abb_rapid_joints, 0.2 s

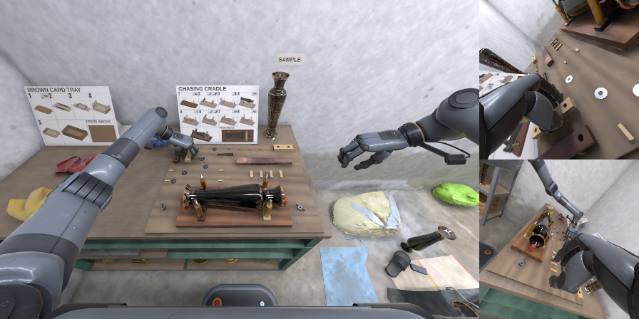R joints 0 91 6 103 139 -75 -71, 462 -353 221, 5 23 -97, 17 96 24, 30, tips 17 24 123, 26 70 125, 6 70 125, -13 40 66. L joints 51 39 -33 55 92 -78 -84, 674 247 45, 13 -3 -99, 1 100 -3, 18, tips 17 -28 123, 25 -63 125, 6 -63 124, -13 -40 59. Torso joints 626. Base. Head 0 47. Camera 130 0 600, 68 0 -73, 0 -100 0
T_ROB_R: MoveAbsJ [0.2,90.5,5.9,103.5,138.9,-75.5,-70.5], vmax, fine, tool0;
T_ROB_R: g_MoveTo 30.0;
T_ROB_R: Set_thumb [16.9,23.7,123.1];
T_ROB_R: Set_index [25.6,70.1,124.8];
T_ROB_R: Set_middle [5.6,70.4,124.7];
T_ROB_R: Set_ring [-13.1,40.4,66.4];
T_ROB_L: MoveAbsJ [51.1,39.5,-32.6,54.9,92.3,-78.4,-83.9], vmax, fine, tool0;
T_ROB_L: g_MoveTo 18.1;
T_ROB_L: Set_thumb [16.6,-28.2,123.3];
T_ROB_L: Set_index [24.9,-62.6,124.5];
T_ROB_L: Set_middle [5.6,-63.0,124.3];
T_ROB_L: Set_ring [-13.3,-40.5,59.1];
Set_torso [625.8];
Set_base [0.0,0.0,0.0];
Set_head [0.1,47.1];

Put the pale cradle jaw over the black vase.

T_ROB_R: MoveAbsJ [0.0,90.5,6.0,103.5,138.9,-75.4,-70.7], vmax, fine, tool0;
T_ROB_R: g_MoveTo 30.4;
T_ROB_R: Set_thumb [17.0,23.8,123.2];
T_ROB_R: Set_index [25.7,69.9,124.8];
T_ROB_R: Set_middle [5.6,70.3,124.7];
T_ROB_R: Set_ring [-13.3,40.5,66.0];
T_ROB_L: MoveAbsJ [50.2,42.7,-33.1,62.0,93.8,-78.7,-79.2], vmax, fine, tool0;
T_ROB_L: g_MoveTo 3.1;
T_ROB_L: Set_thumb [19.6,-53.6,113.7];
T_ROB_L: Set_index [23.9,-47.9,119.5];
T_ROB_L: Set_middle [5.6,-50.5,119.1];
T_ROB_L: Set_ring [-13.3,-41.5,57.5];
Set_torso [626.9];
